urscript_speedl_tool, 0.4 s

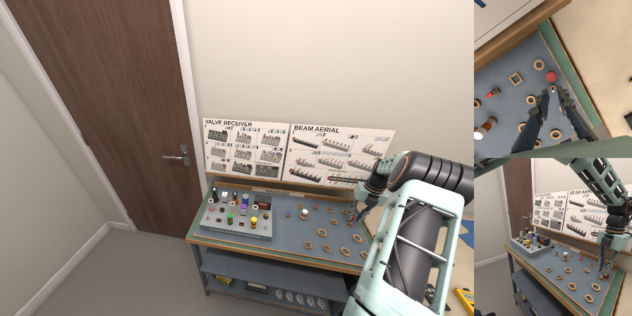R 555 641 472, 0 100 0, 90 0 -43, 21. Base. Camera 714, 0 55 84, 100 0 0

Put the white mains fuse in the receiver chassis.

speedl(in_tool([0.000, 0.000, 0.019, 0.00, 0.00, 0.00]), a=5)
rq_move(215)
set_base([0.000, 0.000, 0.000])
